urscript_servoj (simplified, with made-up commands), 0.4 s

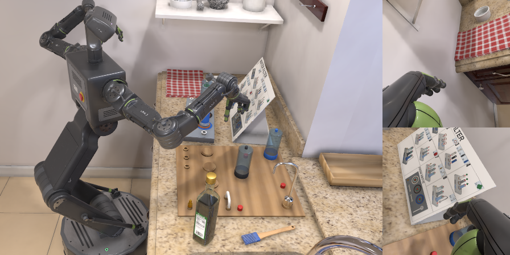R joints 129 87 -105 98 96 -76 0, 436 -460 211, 0 1 -100, 98 21 0, 82, tips 15 -2 124, 24 95 126, 6 95 126, -10 40 66, -21 39 59. L joints 112 107 -62 131 103 -97 26, 259 403 251, 0 -1 -100, -100 0 0, 96, tips 15 12 123, 21 -106 124, 4 -106 125, -13 -107 122, -28 -104 102. Torso joints 420. Base. Camera -466 -1403 1022, 48 67 -57, 83 -55 7
right: servoj([2.2575, 1.5178, -1.8367, 1.7120, 1.6814, -1.3334, 0.0031])
right: rq_move(38)
right: set_thumb([0.015, -0.002, 0.124])
right: set_index([0.024, 0.095, 0.126])
right: set_middle([0.006, 0.095, 0.126])
right: set_ring([-0.010, 0.040, 0.066])
right: set_little([-0.021, 0.039, 0.059])
left: servoj([1.9580, 1.8714, -1.0761, 2.2855, 1.7942, -1.7014, 0.4549])
left: rq_move(0)
left: set_thumb([0.015, 0.012, 0.123])
left: set_index([0.021, -0.106, 0.124])
left: set_middle([0.004, -0.106, 0.125])
left: set_ring([-0.013, -0.107, 0.122])
left: set_little([-0.028, -0.104, 0.102])
set_torso([0.420])
set_base([0.000, 0.000, 0.0000])

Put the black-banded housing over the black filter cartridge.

right: servoj([2.1727, 1.4941, -1.7984, 1.1871, 2.0102, -1.5618, -0.9126])
right: set_index([0.024, 0.095, 0.125])
set_base([0.000, 0.000, -0.0002])
